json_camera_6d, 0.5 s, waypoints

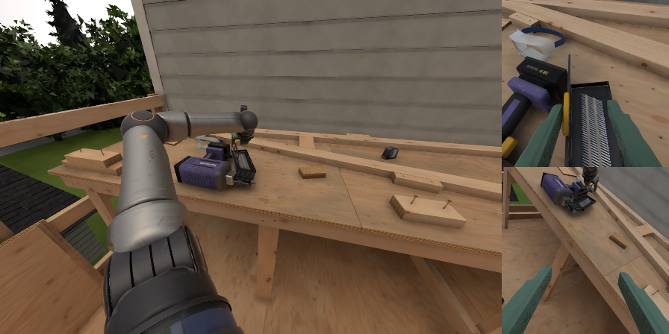R 333 118 119, -37 -5 93, 79 -55 28, 80. L -49 -116 760, -17 13 98, 98 -10 18, 52. Camera 428, 0 -87 -50
{"right": {"position": [0.333, 0.118, 0.119], "rotation": [-0.496, -0.835, -0.238, 0.787, -0.548, 0.285], "gripper": 0.080}, "left": {"position": [-0.049, -0.116, 0.760], "rotation": [-0.123, -0.986, 0.109, 0.978, -0.102, 0.181], "gripper": 0.052}}

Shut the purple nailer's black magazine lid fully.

{"right": {"position": [0.333, 0.119, 0.119], "rotation": [-0.495, -0.836, -0.238, 0.787, -0.547, 0.285], "gripper": 0.080}, "left": {"position": [0.020, -0.080, 0.797], "rotation": [-0.130, -0.986, 0.109, 0.978, -0.109, 0.179], "gripper": 0.052}}
